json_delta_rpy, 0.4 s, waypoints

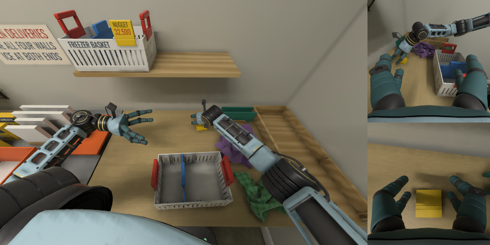R 632 111 38, 56 31 -77, 48 -88 0, 77, tips 19 -46 131, 19 47 131, -19 47 131, -19 -47 131. L 363 269 203, 36 -92 -14, -92 -38 13, 112, tips 19 77 126, 19 -77 126, -19 -63 132, -19 63 131. Base. Head 20 48. Camera 127 30 569, 62 23 -75, 35 -94 0

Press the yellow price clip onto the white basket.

{"right": {"position": {"x": -0.4, "y": -0.4, "z": -12.2}, "rotation": {"roll": -0.1, "pitch": 0.1, "yaw": -0.5}, "thumb": {"thumb_x": 0.0, "thumb_y": -0.2, "thumb_z": 0.0}, "index": {"index_x": 0.0, "index_y": 0.1, "index_z": -0.1}, "middle": {"middle_x": 0.0, "middle_y": -0.1, "middle_z": 0.6}, "ring": {"ring_x": 0.0, "ring_y": -0.4, "ring_z": 0.0}}, "left": {"position": {"x": -0.1, "y": -0.1, "z": 0.0}, "thumb": {"thumb_x": 0.0, "thumb_y": 0.1, "thumb_z": 0.0}, "index": {"index_x": 0.0, "index_y": 0.2, "index_z": -0.7}, "middle": {"middle_x": 0.0, "middle_y": -0.1, "middle_z": -0.1}, "ring": {"ring_x": 0.0, "ring_y": -0.1, "ring_z": 0.7}}, "head": {"pan": 0.0, "tilt": 0.1}}
